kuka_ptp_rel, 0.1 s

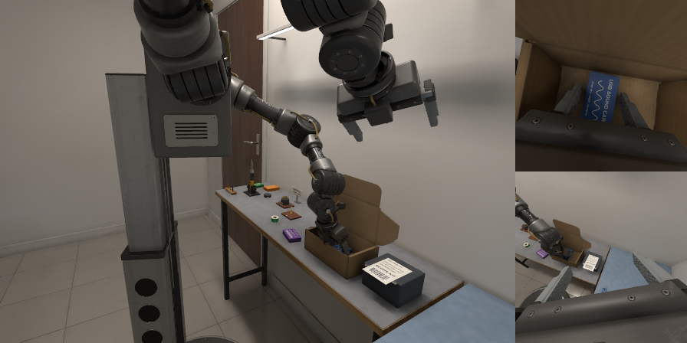R joints 14 117 -24 144 -10 -2 -99, 418 -338 495, 65 50 -57, 73 -61 30, 110. L joints 66 -7 -124 68 -59 -39 11, 513 39 23, 44 16 -89, 34 -94 0, 66. Torso joints 887. Base. Camera 129 -795 543, 10 96 -26, 99 -10 1

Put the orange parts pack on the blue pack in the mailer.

R: PTP_REL {A1 0.04, A2 -0.03, A3 -0.09, A4 -0.01, A5 0.01, A6 0.00, A7 -0.06}
L: PTP_REL {A1 0.84, A2 0.36, A3 0.74, A4 1.62, A5 -1.47, A6 -0.23, A7 1.11}
